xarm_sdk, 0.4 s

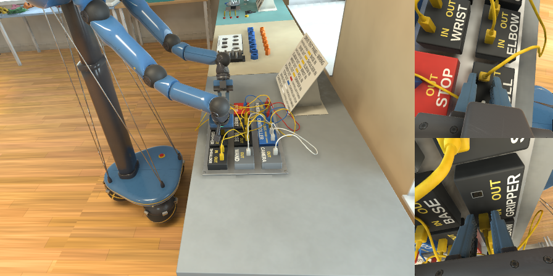R 581 -425 64, -2 51 -86, -100 0 2, 25. L 582 -208 65, -1 -58 -82, -100 1 1, 25. Base. Camera 651 -1454 807, -11 79 -60, 99 7 -9
right.set_servo_cartesian([581.3, -425.1, 64.2, 178.7, 30.5, -90.7])
right.set_gripper_position(223)
left.set_servo_cartesian([581.7, -207.7, 65.3, 179.2, -35.3, -89.9])
left.set_gripper_position(224)
base.move(0.0, 0.0, 0.0)

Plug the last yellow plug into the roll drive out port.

right.set_servo_cartesian([581.3, -448.2, 127.9, 184.4, 27.9, -91.0])
left.set_servo_cartesian([583.1, -181.6, 129.5, 179.0, -35.1, -89.4])
